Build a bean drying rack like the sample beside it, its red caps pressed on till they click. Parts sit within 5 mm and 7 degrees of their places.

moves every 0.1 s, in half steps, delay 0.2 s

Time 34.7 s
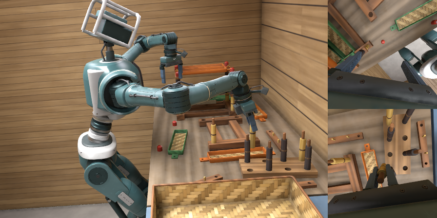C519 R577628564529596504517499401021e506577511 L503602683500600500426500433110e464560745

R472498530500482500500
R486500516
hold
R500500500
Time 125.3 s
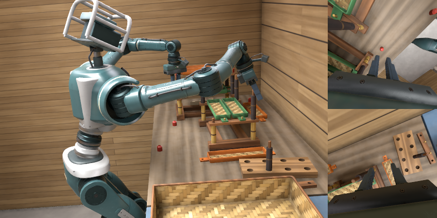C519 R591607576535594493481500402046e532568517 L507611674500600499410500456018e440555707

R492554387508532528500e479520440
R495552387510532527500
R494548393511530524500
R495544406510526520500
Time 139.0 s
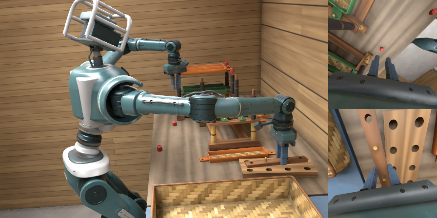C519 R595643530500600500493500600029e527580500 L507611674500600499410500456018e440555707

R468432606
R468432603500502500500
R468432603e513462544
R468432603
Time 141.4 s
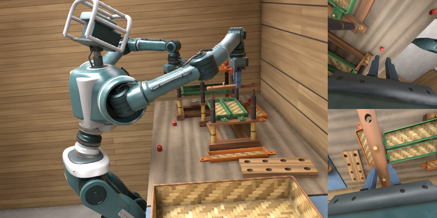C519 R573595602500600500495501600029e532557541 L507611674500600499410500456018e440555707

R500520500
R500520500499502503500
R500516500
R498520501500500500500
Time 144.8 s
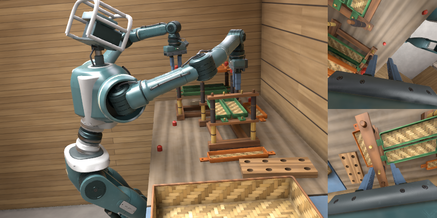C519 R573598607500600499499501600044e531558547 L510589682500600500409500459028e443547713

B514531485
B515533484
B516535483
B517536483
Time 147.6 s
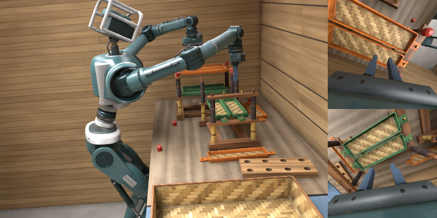C519 R579598643500600499519501598044e526558592 L538587742501600494402500482028e472551775

L528584563489508498500
L521604541489508498500
L519614526489508498500e502552518
L517616520489508498500e503548512
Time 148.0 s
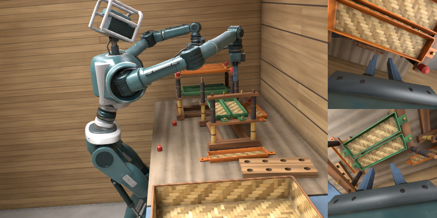C519 R579598643500600499519501598044e526558592 L545604756501599484401500489028e471561780

L517614520490508499500
L517612523490508499500
L516604525490508499500
L513588525490506499500
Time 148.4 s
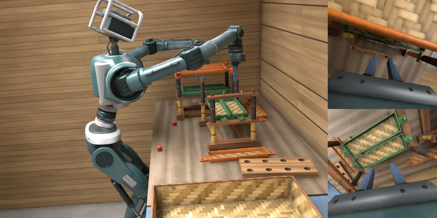C519 R579598643500600499519501598044e526558592 L548629761501597475400499495028e474573781

L509564518493504497500e511528495
L506540513496502498500
L503518505
hold
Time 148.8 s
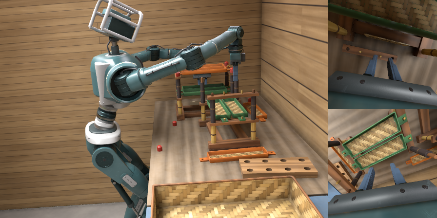C519 R579598643500600499519501598044e526558592 L551644765501595470400500498028e476581780

hold
hold
hold
hold
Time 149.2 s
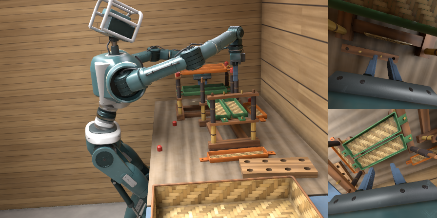C519 R579598643500600499519501598044e526558592 L551645765501595469400500498028e477581780

L500520500
L502542499
L502558499
L500562500
L500552500500502500500
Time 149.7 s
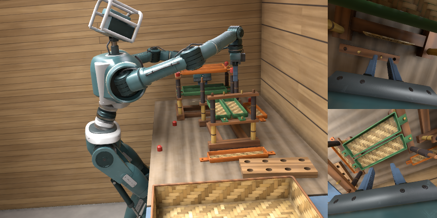C519 R579598643500600499519501598044e526558592 L551651765501595470400500498028e478585779

L500534500
L500516500
hold
hold
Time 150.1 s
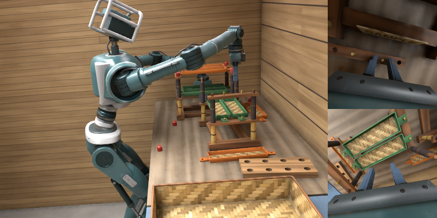C519 R579598643500600499519501598044e526558592 L551661765500595469400500499028e479589778

hold
L500500500500500500472
hold
hold
hold
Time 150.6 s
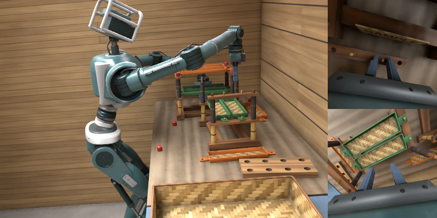C519 R579598643500600499519501598044e526558592 L551661765501595469400500499014e479589778

hold
hold
L500488500
L500466500
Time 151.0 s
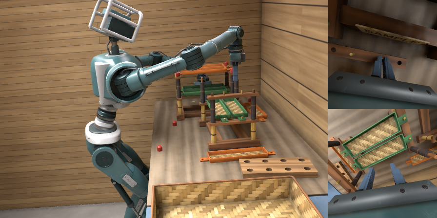C519 R579598643500600499519501598044e526558592 L551661765500595469400500499006e479589778

L501434497500498500500e494462509
L500404493e491446508
L500382493
L501376497
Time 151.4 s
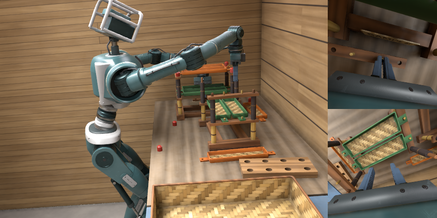C519 R579598643500600499519501598044e526558592 L551651765501595470400500498006e478585779

L499376498
L500374500500498500500e499446491
L500374500e505446485
L500374500e510450479
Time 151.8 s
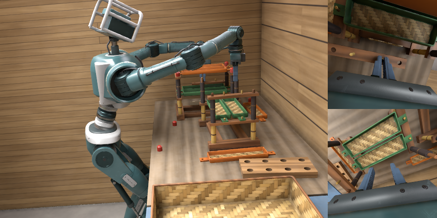C519 R579598643500600499519501598044e526559592 L551620764501595470400500498006e476571779

L501380490e513448473
L503388467e515448467
L504416438500498500500e513462473
L503456408e509476480
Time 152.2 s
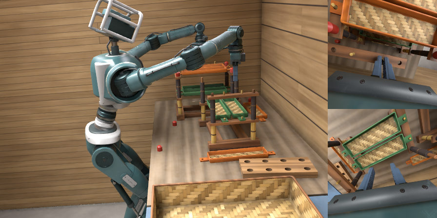C519 R579598643500600499519501598044e526558592 L551593761501595470400500498006e478559774

L505490388e508484483
L505504381
L506506378498498501500
L506502378e525490465
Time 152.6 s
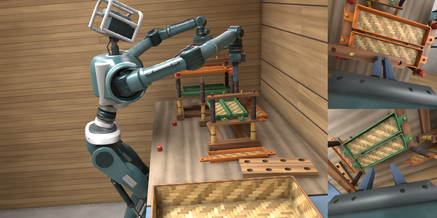C519 R579598643500600499519501598044e526558592 L552588738501595470400500497006e481555769

L505498376e527484457
L505494376e530484450
L506496375e532486442
L506500375499498498500e533488436
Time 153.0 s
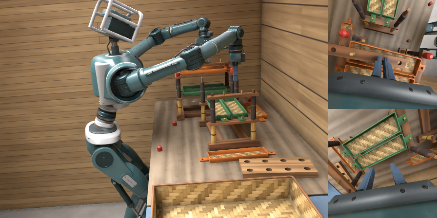C519 R579598643500600499519501598044e526558592 L553588711501595470400499496006e487552759

L505506381e531490433
L503512389
L503514411
L503510441
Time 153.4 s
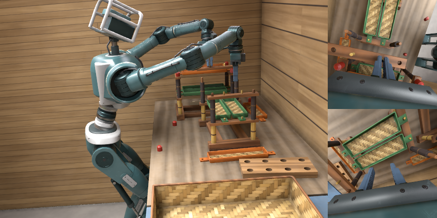C519 R579598643500600499519501598044e526559592 L554589684501595470400500495006e494550745

L501504468500498500500
L500502488
hold
hold
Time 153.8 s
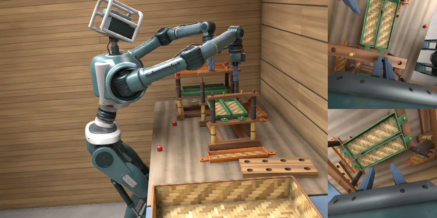C519 R579598643500600499519501598044e526559592 L554590676501595470400499494006e496551739

L500510500499502503500
L498518501499502506500
L498518501499500506500
L501512502
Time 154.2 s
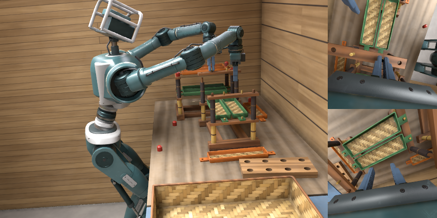C519 R579598643500600499519501598044e526559592 L554593676499595469400497495006e497552739

L503508501
L503506501
L500506500502500499500
L500508500501500497500
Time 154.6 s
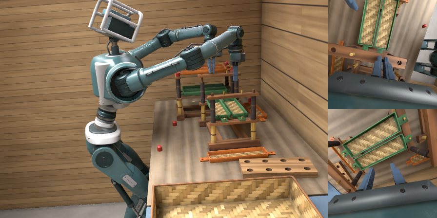C519 R579598643500600499519501598044e526559592 L554595676498595469400496495006e498554739

L498514501501500494500e495496510
L497522499501500494500e496498512
L497524499e499504510
L500526500
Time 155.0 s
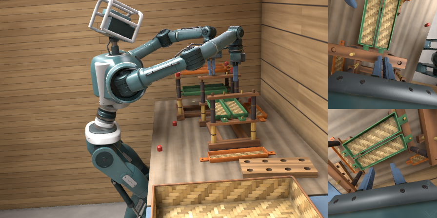C519 R579598643500600499519501598044e526558592 L554598676501595470400499495006e497553741

L500516500
L500504500
hold
hold
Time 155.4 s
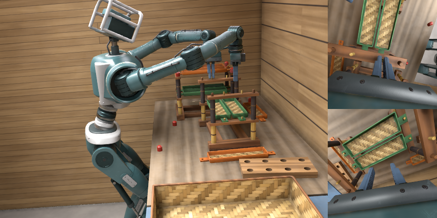C519 R579598643500600499519501598044e526558592 L554601676501595470400500495006e498555742

L500502500500500500516
hold
hold
hold
hold
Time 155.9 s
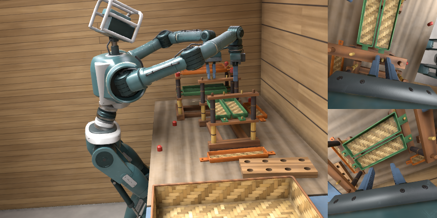C519 R579598643500600499519501598044e526558592 L554602676501595470400500495022e498555742

hold
R500500488500500500484 L500492500
R497498466500498500500 L500478500
R496496434500494500500 L502466499
R495492402500492500500 L501460497
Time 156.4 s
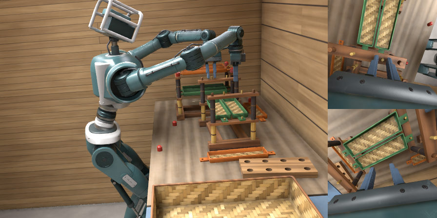C519 R578598639500600499518501598030e525559589 L554599676501595470400499495022e497554741

R492490382500490500500 L499468498
R492490375500490500500
R493492377500490500500
R492494379500490500500 L501502502
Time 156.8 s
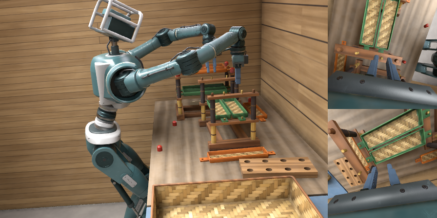C519 R577596615500600500511500599028e519560571 L554593676501595470400500495022e497552740

R493510384498490501500
R492534387498490501500
R494562397500490500500
R494588416500490500500
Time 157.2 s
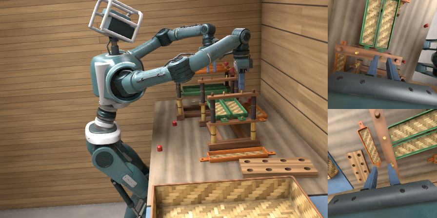C519 R575598589500600499503501600028e511565557 L554593676501595470400500495022e497552740

R496600434500490500500e468536461
R497598447500492500500e475530471
R498580459500494500500
R497556473498496501500
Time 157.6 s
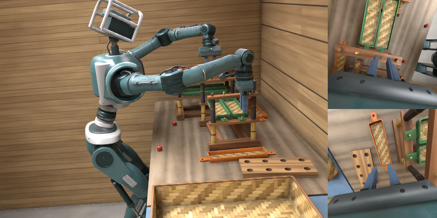C519 R574619573500600500496500600028e504573548 L554593676501595470400500495022e497552740

R499532487
R500512496499498498500
hold
hold
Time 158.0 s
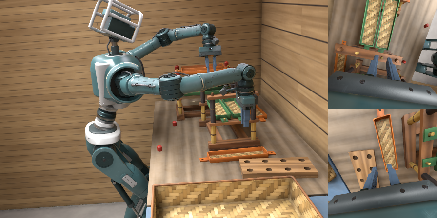C519 R574627569500600499493501600028e502576546 L554593676501595470400500495022e497552740

hold
hold
R493518500
R486540500
R475566497
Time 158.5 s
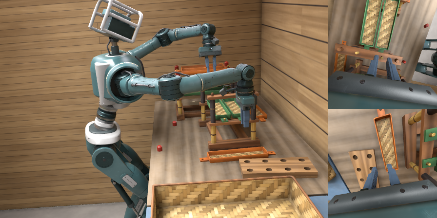C519 R573628569500600499493501600028e502576546 L554593676501595470400500495022e497552740

R472586497
R480596498
R493596500
R498588501
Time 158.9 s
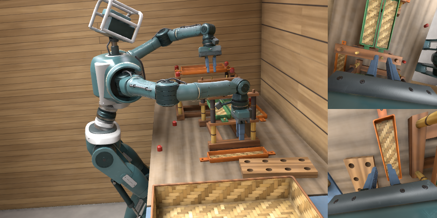C519 R568646569500600499493501600028e498581543 L554593676501595470400500495022e497552740

R500574500e511512507
R500552500
R500532500502500499500
R500516500
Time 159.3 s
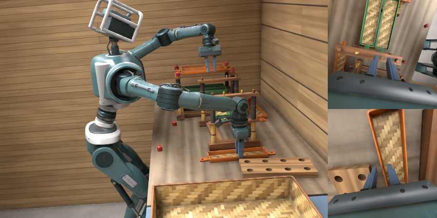C519 R568662569500600499493501600028e501585545 L554593676501595470400500495022e497552740

hold
R500500500
hold
R500500500500500500472
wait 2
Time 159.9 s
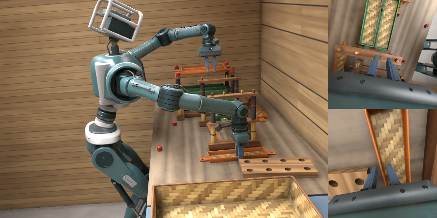C519 R568665569500600500493500600028e501586545 L554593676501595470400500495022e497552740

hold
hold
hold
R500496500 L497500499
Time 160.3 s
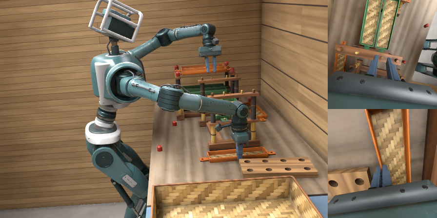C519 R568665569500600500493500600003e501586545 L554593676501595470400500495022e497552740

R500478500 L484500505
R500454500 L469500510e483488530
R500422500 L451500517e476484544
R500394500 L441500519e471486551
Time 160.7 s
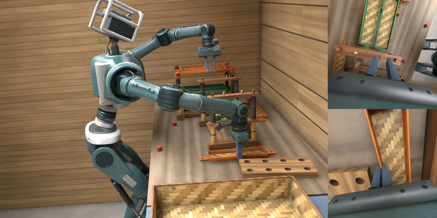C519 R568663569500600500493500600003e500585544 L553593676501595470400500495022e496552741

R500382500 L451498517e475490539
R500380500 L467500511
R500380500 L483502503
R500378500 L496500500
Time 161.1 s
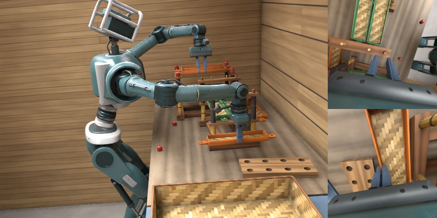C519 R568638569500600500493500600003e497579542 L541593680502595470400500495022e490549752

R500378500
R501380502e519458519
R503382512498494501500e521452525
R507390529498482501500
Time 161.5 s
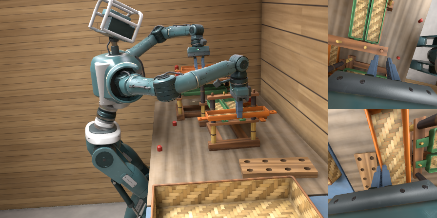C519 R568611569500600500493500600003e499572545 L540593680501595470400500495022e490549753

R513420558500464500500
R519452585500448500500e534462547
R523480599500438500500e535464551
R523494604500436500500e539476554
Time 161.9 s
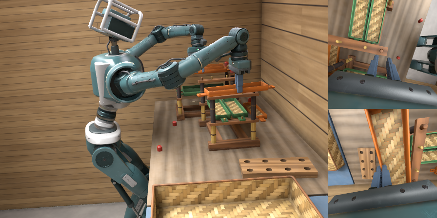C519 R570590578500600500473500596003e507562554 L540594680501595470400500495022e490549752

R523500604502436499500e541484557
R523502604502436499500
R523502604500434500500
R523500604500434500500
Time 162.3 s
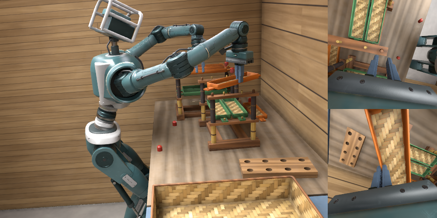C519 R575589601500600499431500572003e515558567 L540594680501595470400500495022e490549752

R523500604500436500500
R522500602502436499500
R522506595502440499500
R519514583500448500500
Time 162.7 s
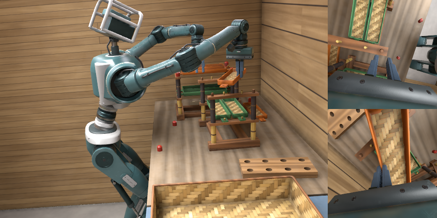C519 R580589624500600499405500530003e523557584 L540593680501595470400500495022e490549752

R512522556500466500500
R505524527500482500500
R503516508
hold
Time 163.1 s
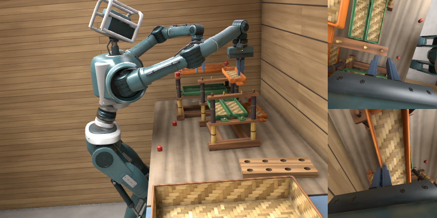C519 R584592640500600499400500497003e527558596 L540594681501595470400500495022e490549752

hold
hold
hold
hold
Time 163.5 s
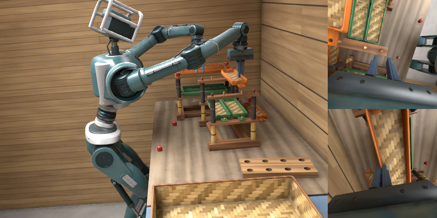C519 R584594640500600499400500495003e527559596 L540593680501595470400500495022e490549752

hold
R499498498
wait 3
R501512502
R501524502502498499500
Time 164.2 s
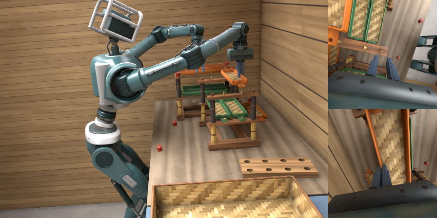C519 R584594640500600499400500495003e527559596 L540593680501595470400500495022e490549752

R500524500
R500518500
R498520501
R500524500
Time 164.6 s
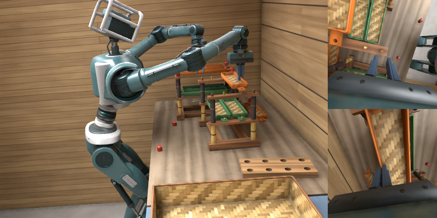C519 R584598640500600500400500495003e527561594 L540593680501595470400500495022e490549752

R502516499
R500506500
hold
hold
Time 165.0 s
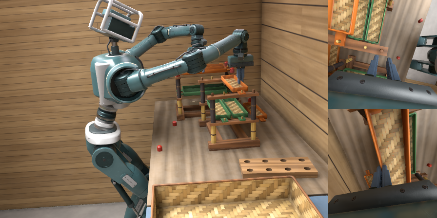C519 R584602640500600500400500495003e527562593 L540593680501595470400500495022e490549752

R500500500500500500515
hold
R500500500
hold
R500496500 L500498504500498500506
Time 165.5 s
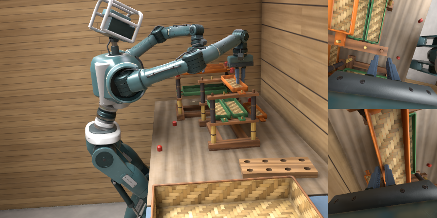C519 R584602640500600500400500494018e527562593 L540593680501595470400500495022e490549752

R500480500 L504498521503492501500
R497460502 L508496547508482502500
R479448508500496500500 L512492582514470503500e474484526
R459446514500490500500 L516490611519458504500e467480530
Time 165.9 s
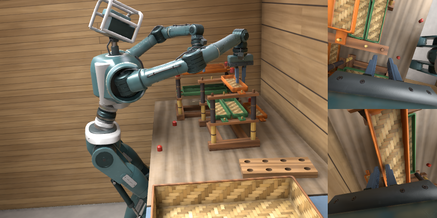C519 R584600640500600500400500495018e527562593 L540593682502596471400500492028e489549753

R437464521498484501500 L517488624520452506500e469482529
R427486527498480501500 L518488626521452508500e474488523
R438498522500484500500 L517490617520456509500e481492515
R459500514501490502500 L513490603515462509500e488494507
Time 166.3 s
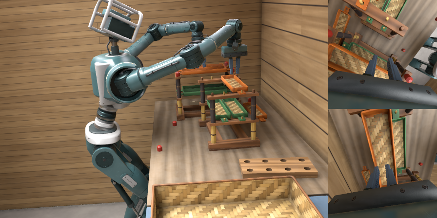C519 R575590643500600500401500487018e525557592 L543591704505599484407499463028e483545760

R480500506501494502500 L508492576513472509500
L507496548509482506500
L504498521504490502500
hold
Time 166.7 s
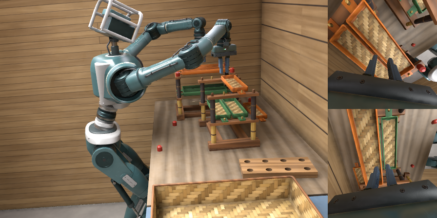C519 R566589647500600500402500478018e524556588 L546589727501600497421499438028e480544762

hold
hold
hold
hold
R501500502
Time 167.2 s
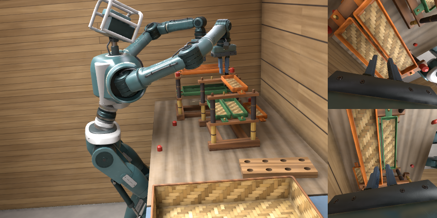C519 R566589647500600500402500478018e524556588 L547589729500600499424499435028e480544762

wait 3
B500501498
B499504492
B498510484
R498500501 L500500500 B497515476
